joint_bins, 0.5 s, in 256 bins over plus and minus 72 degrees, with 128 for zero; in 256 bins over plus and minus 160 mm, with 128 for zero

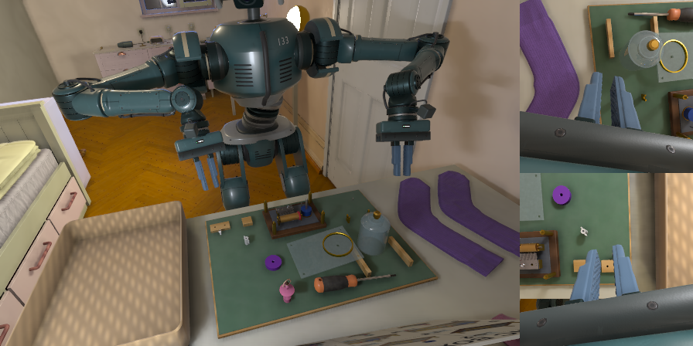R joints 77 68 -84 139 -121 77 64, 392 -215 185, 45 8 -89, 17 -99 -1, 16. L joints 84 66 -90 119 -114 63 41, 487 246 185, 47 -15 -87, -30 -95 0, 12. Torso joints 405. Base. Camera 993 -201 590, -82 15 -55, 23 97 -7

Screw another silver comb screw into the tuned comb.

119 127 123 125 116 122 130 37 128 128 128 128 128 128 128 28 128 128 128 128
